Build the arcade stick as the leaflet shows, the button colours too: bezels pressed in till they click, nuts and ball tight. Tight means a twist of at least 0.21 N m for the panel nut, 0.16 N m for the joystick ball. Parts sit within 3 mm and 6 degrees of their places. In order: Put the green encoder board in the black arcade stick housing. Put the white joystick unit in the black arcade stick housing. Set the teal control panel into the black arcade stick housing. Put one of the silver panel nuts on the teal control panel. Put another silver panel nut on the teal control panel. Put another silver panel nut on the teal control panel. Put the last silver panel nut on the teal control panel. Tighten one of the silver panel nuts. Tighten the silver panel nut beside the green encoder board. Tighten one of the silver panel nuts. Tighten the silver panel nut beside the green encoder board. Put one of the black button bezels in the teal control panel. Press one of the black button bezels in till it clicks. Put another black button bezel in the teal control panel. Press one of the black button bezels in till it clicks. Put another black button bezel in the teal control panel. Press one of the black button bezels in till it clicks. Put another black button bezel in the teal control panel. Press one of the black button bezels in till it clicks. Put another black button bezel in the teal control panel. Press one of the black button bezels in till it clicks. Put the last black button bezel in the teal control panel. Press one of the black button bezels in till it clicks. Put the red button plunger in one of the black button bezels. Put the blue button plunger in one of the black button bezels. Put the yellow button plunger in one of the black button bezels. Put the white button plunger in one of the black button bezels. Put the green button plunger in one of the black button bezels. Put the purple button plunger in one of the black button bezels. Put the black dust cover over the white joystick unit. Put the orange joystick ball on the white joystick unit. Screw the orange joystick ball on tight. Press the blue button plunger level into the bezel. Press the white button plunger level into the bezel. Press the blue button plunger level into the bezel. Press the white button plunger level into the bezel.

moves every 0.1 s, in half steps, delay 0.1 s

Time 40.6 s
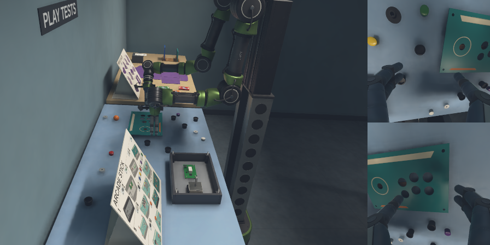C527 R452685656501598483492517598102t500440645i512559647m488559647e534615673 L469679582500599516493484598101t500560646i512441647m488441646e556617560

L449516590
L451520587
L455522582
L464520568
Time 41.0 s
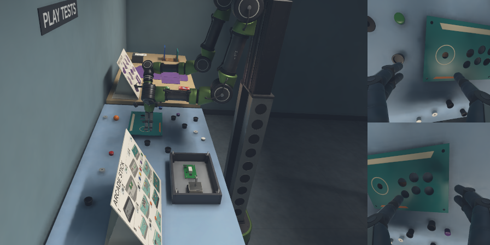C527 R452685656502598483492517598102t500440645i512559647m488559647e534615673 L460682596500599516493484598101t500560646i512441647m488441646e547616562

L473518550
L485510529
hold
L500500503
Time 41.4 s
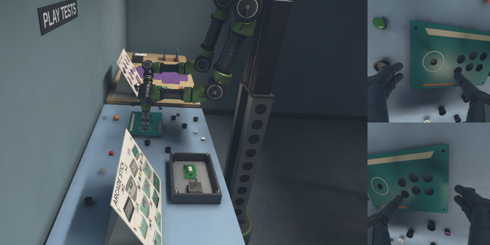C527 R452685656502598483492517598102t500440645i512559647m488559647e534615673 L457685603499599517493483598101t500560646i512441647m488441646e542615563

hold
L503500500502500501500
hold
hold
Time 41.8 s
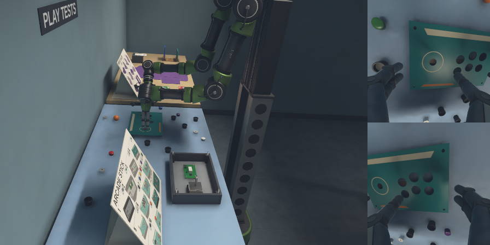C527 R452685656502598483492517598102t500440645i512559647m488559647e534615673 L456685603499599517493483598101t500560646i512441647m488441646e542615564

L501498498
hold
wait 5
R500520503 L501520496
R501544506 L499544494
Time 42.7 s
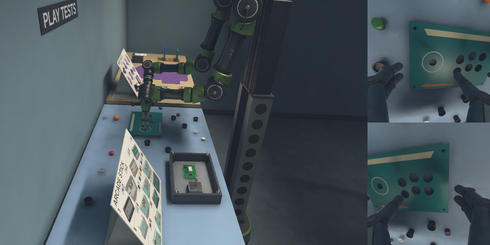C527 R452685656501598483492518598102t500440645i512559647m488559647e534615673 L456685603499598517493483598101t500560646i512441647m488441646e542615563

R501564506 L497564495500498500500
R499568504 L497568498
R500558503 L500560497
R503544500 L503544500
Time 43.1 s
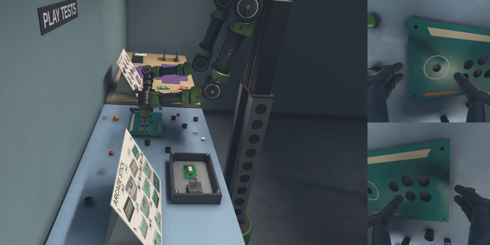C527 R451696657502598482492518598102t500440645i512559647m488559647e530614673 L456696602499598517492483598101t500560646i512441647m488441646e538614564

R502524494 L503526505
R504510488 L504512511
R504502485 L502502514
R504500485 L500498513
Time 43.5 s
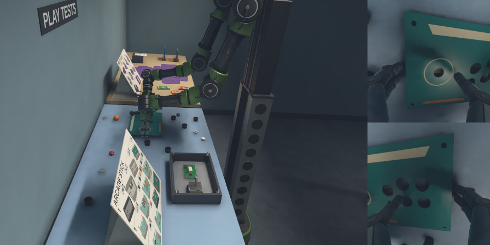C527 R452699656502598483492518598102t500440645i512559647m488559647e529614673 L456699604499598517492483598101t500560646i512441647m488441646e537613564

R503500487 L500498510
R502498488 L501498508
L501498506
Ri500499500
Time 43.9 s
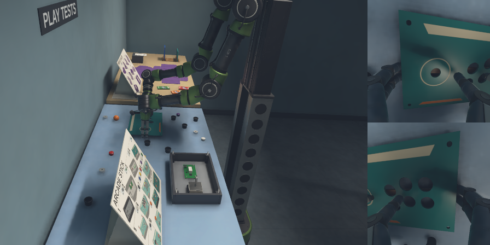C527 R452699654502598483492517598103t500440645i512560647m488560647e529614673 L456699605499598517492483598103t500560646i512440646m488440646e536613565

Rm500498500 Lm500502501
Li500503501
Ri500497500m500497500 Lm500503501
Ri500496500 Li500504501m500504501
R503492500m500496500 L502492501
R501480498 L502482501m500505501
R501462498i500496501m500496501 L502464501i500505501
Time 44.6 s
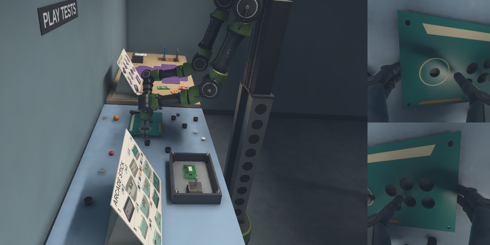C527 R452699654501598483492517598104t500440645i512561646m488561646e529614673 L455698605499598517492483598104t500560646i512439646m488439646e537613565

R502442497i500495501m500495501 L503444500m500505501
R504424498500502500500 L503424500500502500500m500506501
R510406497500506500500 L500406500500504500500i500506501
R518398494500508500500 L504398495500508500500
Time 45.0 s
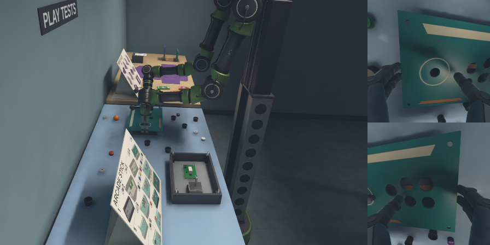C527 R452688654501598483493517598104t500440645i512560646m488560646e534615672 L455688605499598517493483598103t500560646i512440647m488440647e540614564

R531396484500510500500i500494501m500494501 L514396486500510500500m500506501
R551414469500510500500 L534412471500512500500i500506500
R571438452500512500500 L552436454500512500500i500506500m500506500
R589462440500512500500i500494501m500494501 L568462444500512500500i500506500m500507500
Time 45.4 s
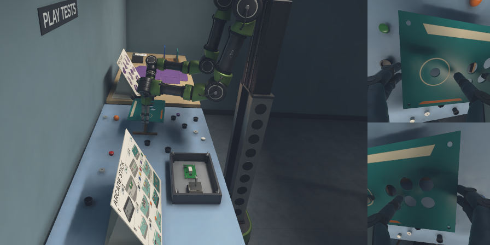C527 R458674651500599483499517599103t500440645i512560646m488560646e544617671 L459674601499598517499483598102t500560646i512440646m488440647e545615563

R598480432500512500500 L577482436501512498500
R600490429498512499500i500493501m500493501 L581492434501512498500
R601496427498512499500 L581498434500512497500i500506501m500506501
R600498429498512499500 L581500437498512499500
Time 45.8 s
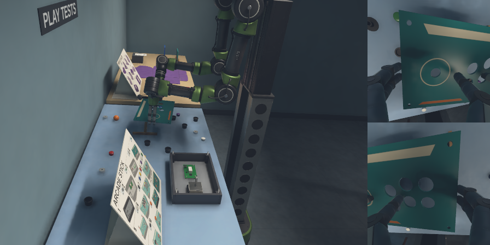C527 R473672640499599483505517598103t500440645i512560646m488560646e561616671 L471671591500598518505482598102t500560646i512441646m488441646e556617561

R600498429497512500500 L581500437498514499500
R602498430497512500500 L581500437500514500500
R602498430499512502500m500493501 L582498435500512500500
R592498435499510502500i500493502m500492502 L576498443500510500500
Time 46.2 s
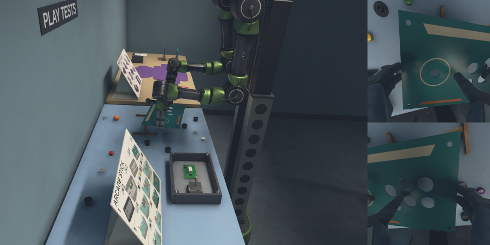C527 R489672629498599483512517598103t500440645i512560646m488560646e576614677 L483672580501598518512482598102t500560646i512441646m488441646e566617561

R576498446499508502500 L564498451498508499500
R555498460497506500500i500493501 L550500466
R536498470 L537500476500504497500m500507502
R523498480 L524500486
